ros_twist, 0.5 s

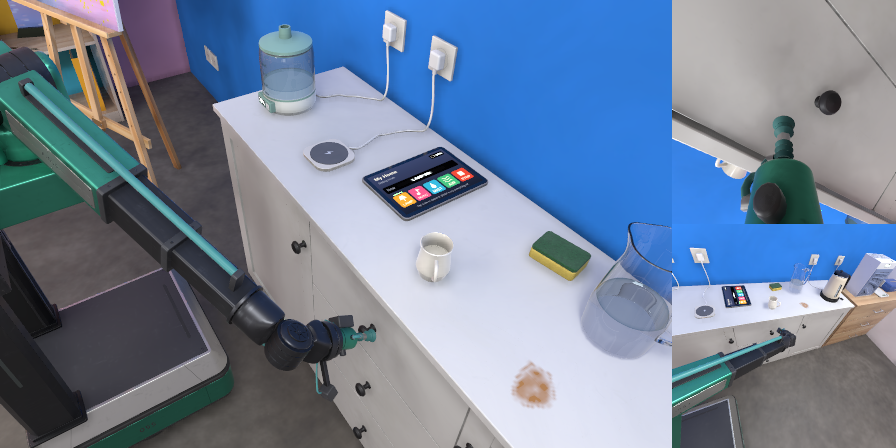R 470 -655 718, 87 -5 -49, -35 62 -70, 40. Camera 119 -1085 1535, 39 62 -69, 85 -53 0

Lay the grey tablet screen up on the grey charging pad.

twist: {linear: {x: -0.015, y: 0.072, z: 0.156}, angular: {x: -0.17, y: 0.67, z: -0.12}}
gripper: {position: 0.040}
